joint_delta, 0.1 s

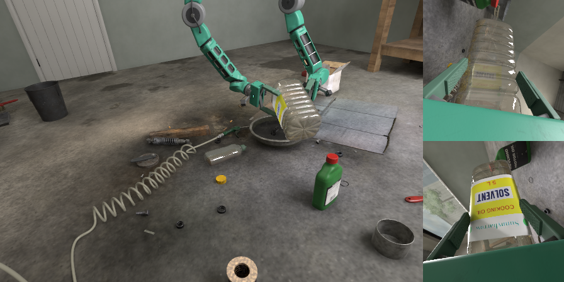R joints -78 -8 -12 55 42 67 -131, 232 17 313, 85 49 -21, -24 1 -97, 104. L joints 46 -18 2 47 -122 97 -82, 248 151 319, 74 -65 -17, 20 -3 98, 104. Torso joints 39. Base. Camera 1233 -409 772, -86 10 -51, 17 98 -9

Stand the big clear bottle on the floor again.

R647465508546405324656500 L301478514517699307647500 B500500500
